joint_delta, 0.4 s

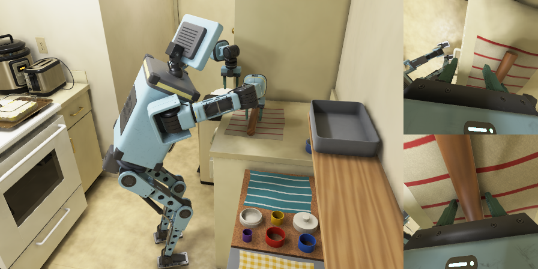R joints 134 7 -106 77 -74 80 3, 548 2 23, 0 0 -100, 90 -44 0, 64. L joints 140 43 -91 107 108 -98 -51, 473 190 142, 0 0 -100, 90 -44 0, 58. Torso joints 359. Base. Camera -69 -1516 867, 18 85 -50, 97 -22 -4

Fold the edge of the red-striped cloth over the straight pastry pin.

R547513510522536524506500 L487491495500487513506500 B500500500
